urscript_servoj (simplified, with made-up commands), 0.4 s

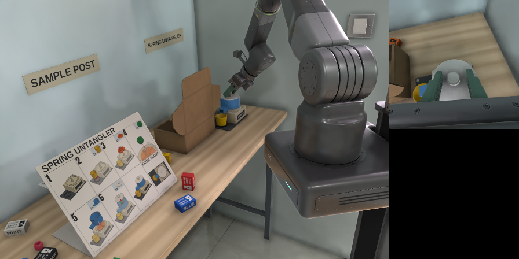R joints 89 60 77 75 27 75, 147 -629 867, 44 -52 -73, -76 -65 1, 40. Torso joints 530. Base. Camera 420 608 1321, -8 -89 -44, -99 13 -7
servoj([1.5600, 1.0413, 1.3433, 1.3086, 0.4712, 1.3070])
rq_move(163)
set_torso([0.530])
set_base([0.000, 0.000, 0.0000])

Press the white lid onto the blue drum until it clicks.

servoj([1.5689, 0.9422, 1.3965, 1.2222, 0.4905, 1.3968])
